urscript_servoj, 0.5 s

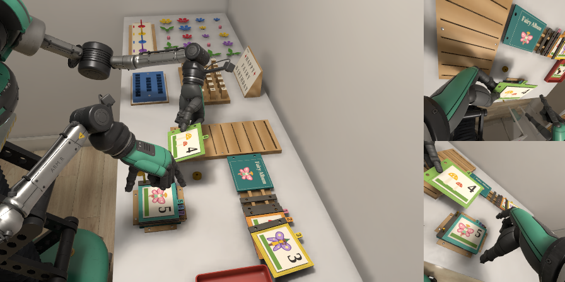R joints 51 64 -45 133 46 -82 56, 458 -194 117, -1 1 -100, 100 4 -1, 71, tips 16 -12 123, 15 105 124, 6 44 74, -10 40 66, -21 39 59. L joints 56 20 -34 72 82 -97 90, 531 19 102, -45 -88 -18, -25 -7 97, 0, tips 15 -40 124, 24 -50 126, 7 -52 124, -11 -43 56, -22 -42 51. Torso joints 223. Base. Camera 502 -804 719, 10 78 -62, 99 -11 2
servoj([0.8864, 1.1251, -0.7783, 2.3197, 0.8112, -1.4248, 0.9750]) # right
rq_move(66) # right
set_thumb([0.016, -0.012, 0.123]) # right
set_index([0.015, 0.105, 0.124]) # right
set_middle([0.006, 0.044, 0.074]) # right
set_ring([-0.010, 0.040, 0.066]) # right
set_little([-0.021, 0.039, 0.059]) # right
servoj([0.9858, 0.3453, -0.5919, 1.2558, 1.4394, -1.6883, 1.5638]) # left
rq_move(255) # left
set_thumb([0.015, -0.040, 0.124]) # left
set_index([0.024, -0.050, 0.126]) # left
set_middle([0.007, -0.052, 0.124]) # left
set_ring([-0.011, -0.043, 0.056]) # left
set_little([-0.022, -0.042, 0.051]) # left
set_torso([0.223])
set_base([0.000, 0.000, 0.0000])

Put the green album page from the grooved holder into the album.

servoj([0.8855, 1.1248, -0.7790, 2.3191, 0.8106, -1.4240, 0.9751]) # right
rq_move(65) # right
set_index([0.015, 0.106, 0.124]) # right
set_middle([0.006, 0.043, 0.073]) # right
set_ring([-0.010, 0.040, 0.065]) # right
servoj([0.9222, 0.2263, -0.6610, 1.2957, 1.4856, -1.7244, 1.8399]) # left
set_thumb([0.021, -0.076, 0.104]) # left
set_index([0.018, -0.030, 0.115]) # left
set_middle([0.004, -0.036, 0.114]) # left
set_base([0.000, 0.000, 0.0001])
